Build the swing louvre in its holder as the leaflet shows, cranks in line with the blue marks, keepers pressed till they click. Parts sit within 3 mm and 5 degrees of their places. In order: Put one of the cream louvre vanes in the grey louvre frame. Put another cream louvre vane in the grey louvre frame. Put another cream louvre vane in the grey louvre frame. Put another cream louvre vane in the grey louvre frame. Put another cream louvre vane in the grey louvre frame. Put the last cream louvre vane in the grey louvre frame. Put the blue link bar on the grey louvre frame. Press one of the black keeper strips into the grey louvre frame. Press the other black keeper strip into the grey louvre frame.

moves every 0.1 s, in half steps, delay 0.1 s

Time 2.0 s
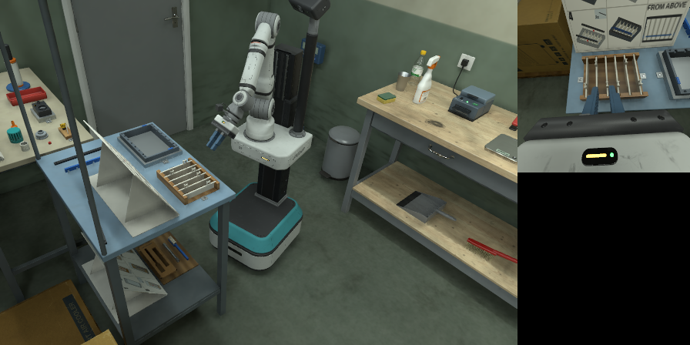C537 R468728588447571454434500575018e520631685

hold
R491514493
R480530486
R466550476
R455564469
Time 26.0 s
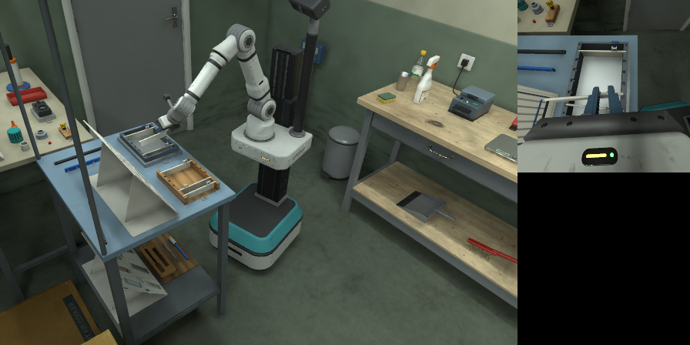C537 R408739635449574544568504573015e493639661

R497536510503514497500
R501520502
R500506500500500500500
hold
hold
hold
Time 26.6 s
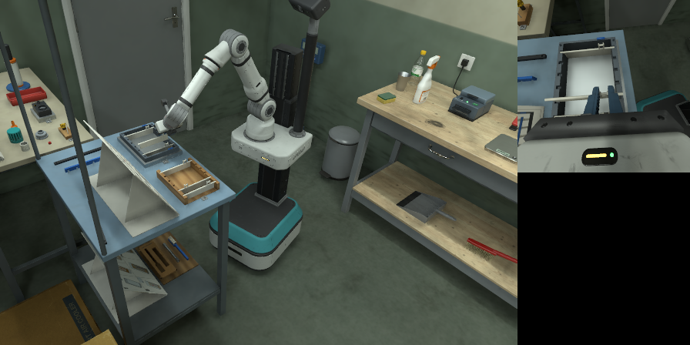C537 R408745637457574551577500564015e486643656

hold
R500502500
R500504500
R500506500
R501508502
R501510502
R500510500
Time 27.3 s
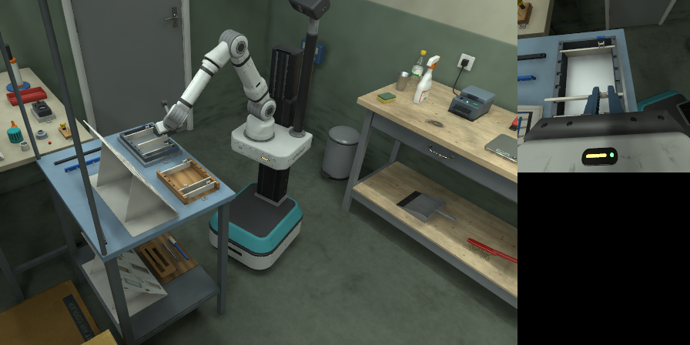C537 R408746637457574551576500565015e485644655

R500510500
R500510500
R500510500
R500510500
R500510500
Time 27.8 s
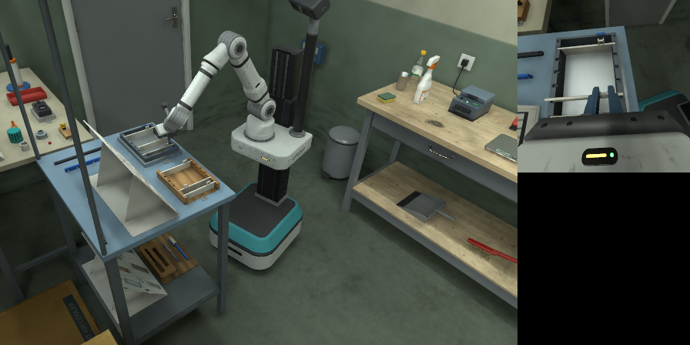C537 R408749637457574551576500565015e484645654

R500510500
R500510500
R501510502
R501510502
R500510500
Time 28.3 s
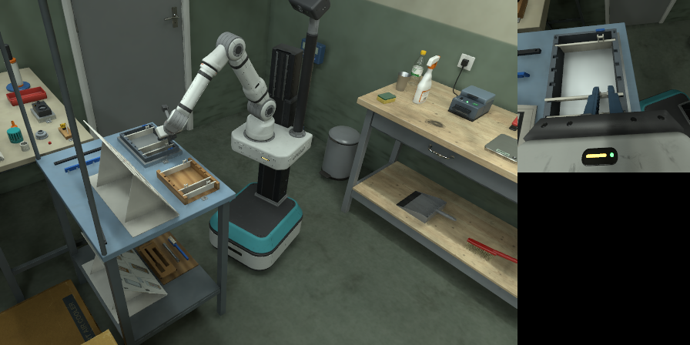C537 R408752637457574551576500564015e483646653

R500510500
R500508500
R500504500
hold
hold
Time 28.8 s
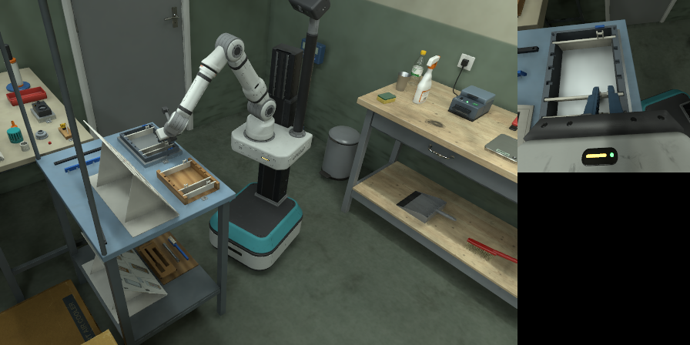C537 R408754637456574551576500564015e482647652

R500500500499500498510
R500500500499500498508
hold
hold
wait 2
R500478500
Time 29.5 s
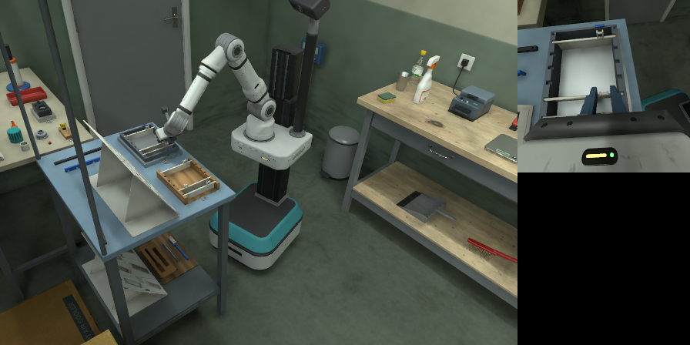C537 R408754637457574551576500564023e482647652

R503458497500498500495
R517456483500492500500
R532468465502486499500
R553480436502470499500
R571488415500454500500
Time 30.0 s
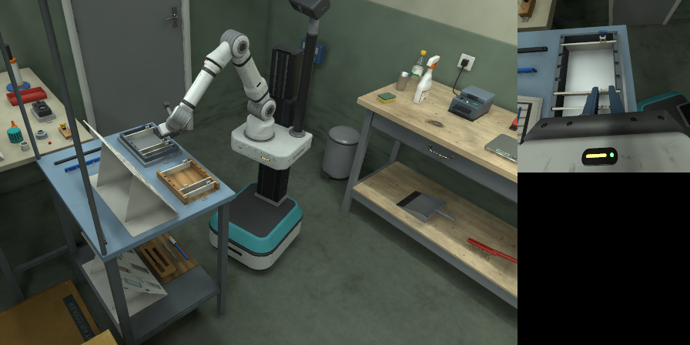C537 R411746633454574549573499569018e488643655

R582492402500438500500
R582494398500428500500
R584496397499424498500
R586494397499422498500
R586494397497420499500
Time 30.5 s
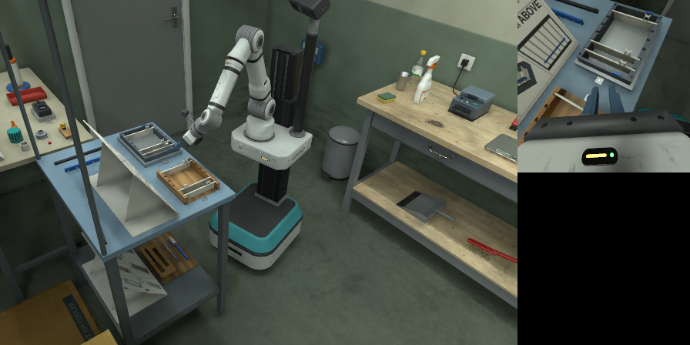C537 R432744608435574517524499597018e504638657

R588496396497420499500
R592496396499424498500
R595494398499430498500
R588496407499442498500
R573496420500456500500
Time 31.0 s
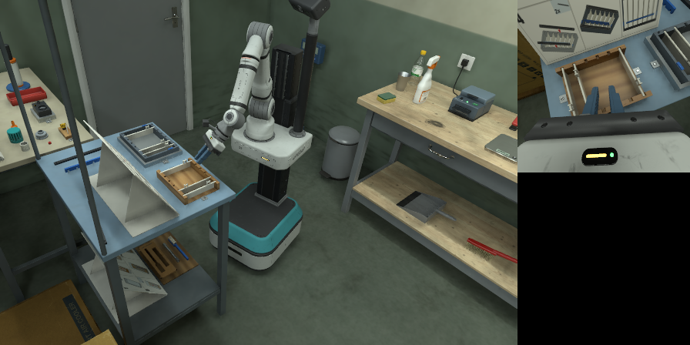C537 R457743581440574470455499589018e513635662

R554498442500472500500
R533498462499484498500
R515498482
hold
hold
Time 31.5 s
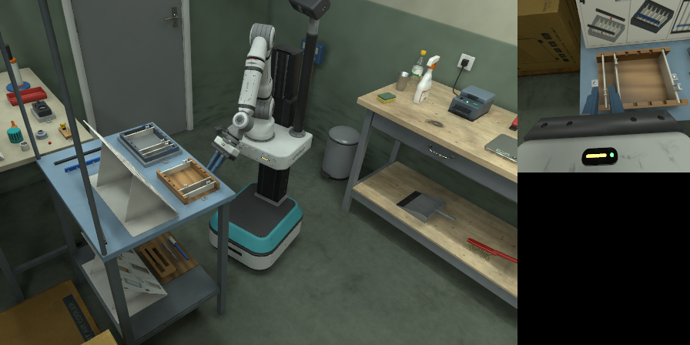C537 R470742567449574457435499576018e515636659

hold
R492512495
R483526487
R470544477
R462556471
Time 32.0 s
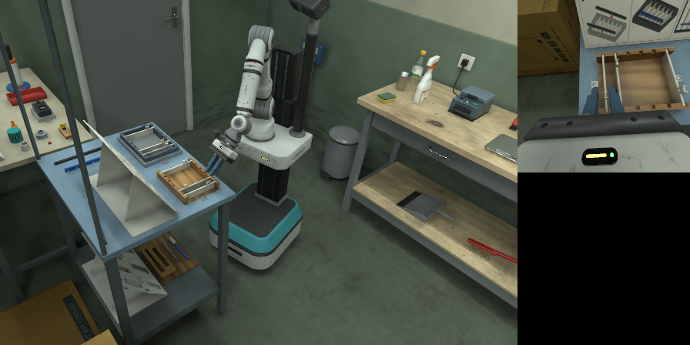C537 R467746565449574457435500576018e514637656

R463556473
R468546475
R475534484
R483526487
R488518490
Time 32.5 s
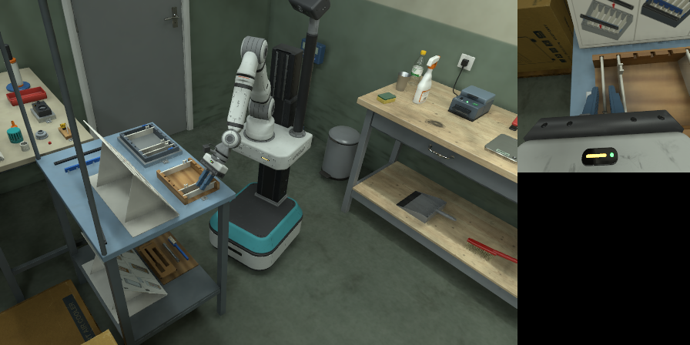C537 R459758559449574457436500576018e507644642

R491514493
R494506496
R497502499
hold
hold
hold
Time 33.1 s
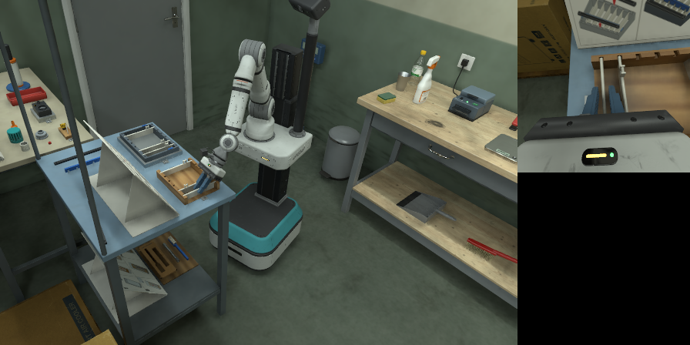C537 R457761557449574457436500576018e505646639

R500498500500500500482
hold
hold
hold
hold
hold
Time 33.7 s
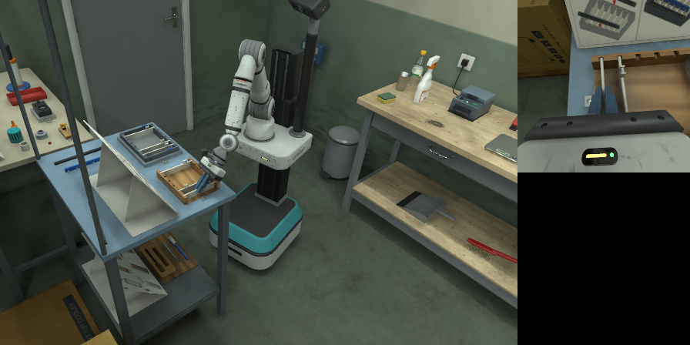C537 R457761557449574457436500576004e505646639

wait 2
R500482500
R500462500
R501440502498500501500
R497428503496500501500
R485440516496500501500
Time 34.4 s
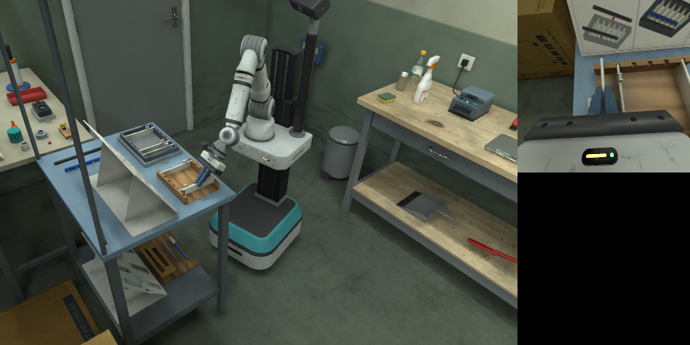C537 R457751557449574456435500576004e507643644

R469462532496502501500
R446478556
R428484577500504500500
R420488591
R419490593502502499500
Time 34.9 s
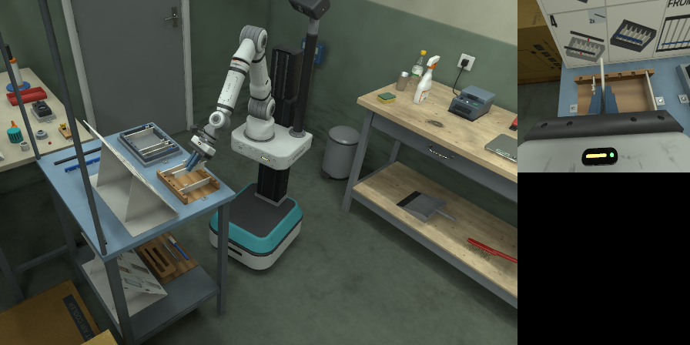C537 R444743571447573456437502578004e506638656

R419492595504500499500
R418494598504498499500
R420496597504498499500
R420498597
R420500597503498501500
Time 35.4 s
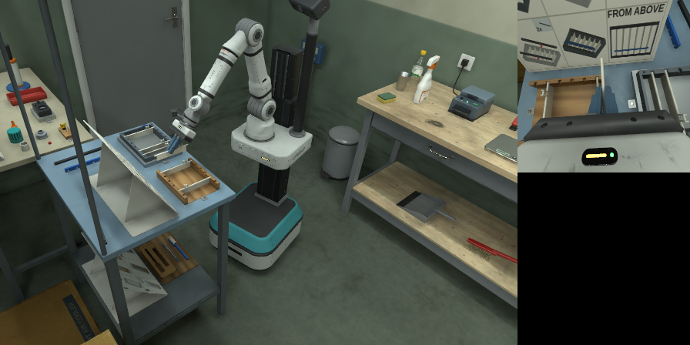C537 R421741597449574457436501577004e501635668

R420500597501496502500
R419502599499496503500
R418502602499498504500
R418504604
R421506605499502504500
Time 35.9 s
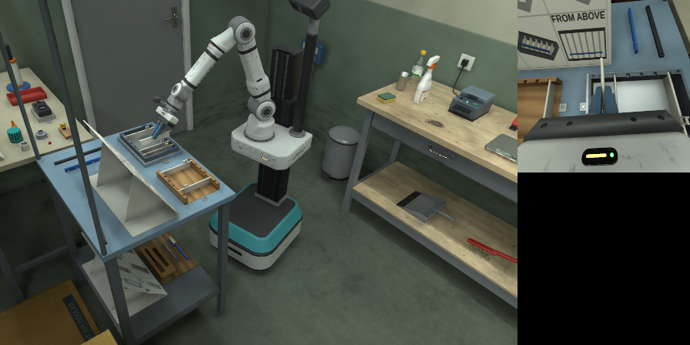C537 R399741624449573455433499575004e493636676

R425508599
R433508590501504502500
R452518568502506499500
R469526543501504497500
R484530521501502496500
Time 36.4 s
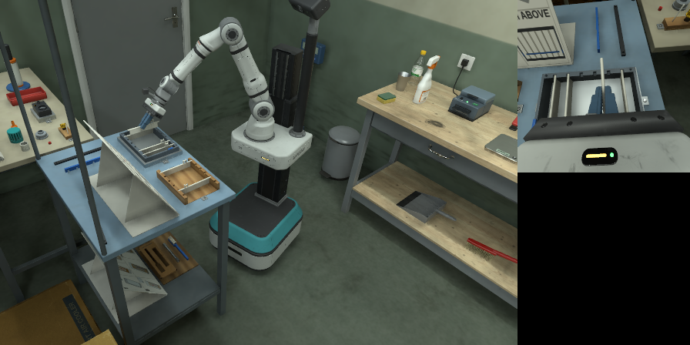C537 R382745646447573456435499576004e481639682

R495532508501500496500
R501520502
R500508500
hold
hold
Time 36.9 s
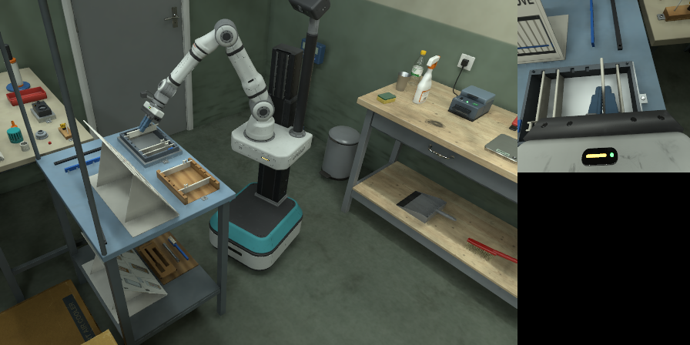C537 R381750648449574457435500576004e476642683

hold
R499500498
R499502496
R499506496
R500508500
R500510500
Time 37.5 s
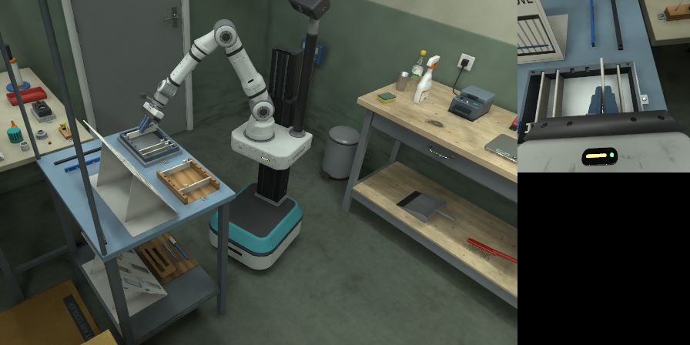C537 R380751647449574457436500576004e475642682

R500512500
R500512500
R500510500
R500510500
R502512499
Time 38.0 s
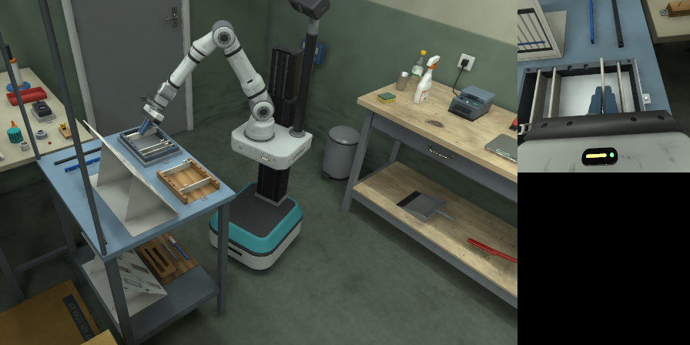C537 R380754647449574457436500576004e473643682

R502512499
R500510500
R500510500
R501510502
R501510502
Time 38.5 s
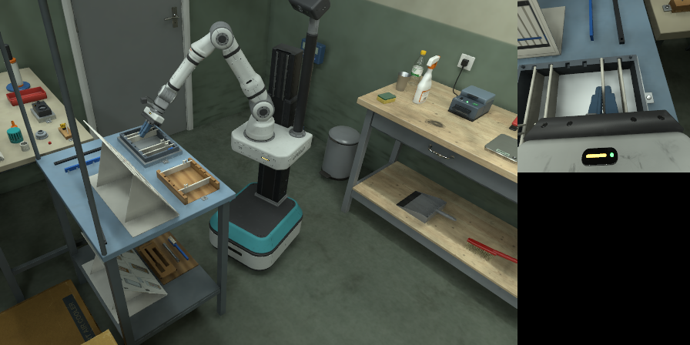C537 R380757647449574457436500576004e471645682

R500510500
hold
R500502500
R500500500
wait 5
R500500500500500500511
hold
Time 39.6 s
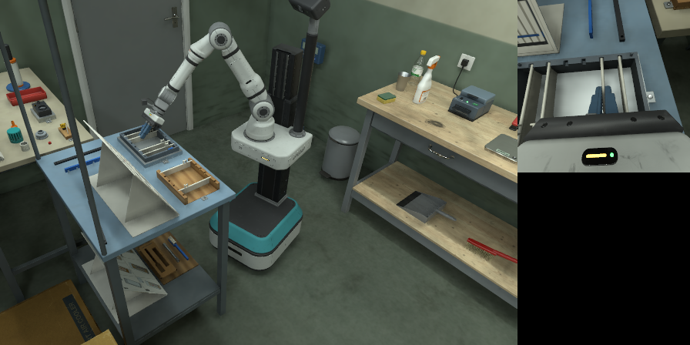C537 R380759647449574457436500576004e470645682

hold
hold
hold
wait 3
R500482500
R502464499500500500511
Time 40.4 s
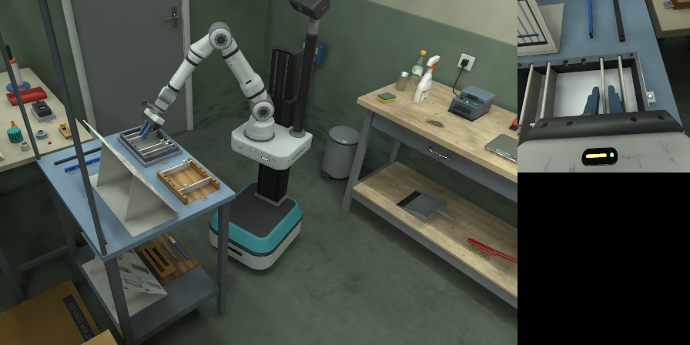C537 R380759647449574457436500576015e470645681

R506450494500498500500
R512448481500492500500
R530460453500482500500
R547478425500470500500
R562488405500458500500
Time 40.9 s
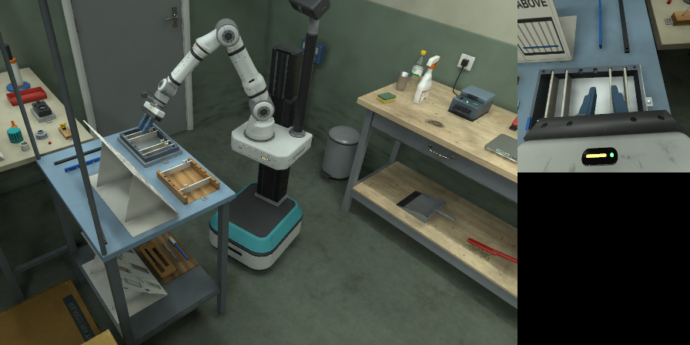C537 R384748642452574453430500572026e478641681

R570490394500446500500
R577490389499436498500
R580492390499428498500
R578492393499424498500
R579490395499422498500
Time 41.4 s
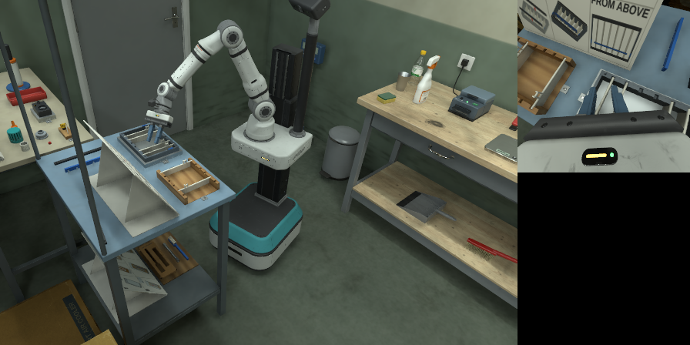C537 R403745615481574436404500528026e480641675

R579490395500424500500
R580492397498426501500
R578490397497432499500
R575490401499440498500
R567492410499452498500
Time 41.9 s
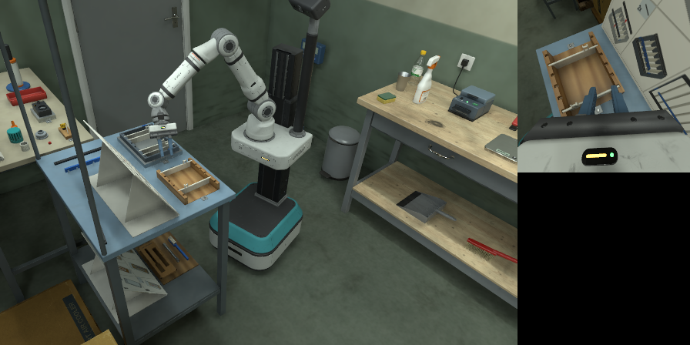C537 R425743587525575439408500461026e475646662

R556494425497464499500
R538494446497478499500
R524496466500488500500
R513498483
hold
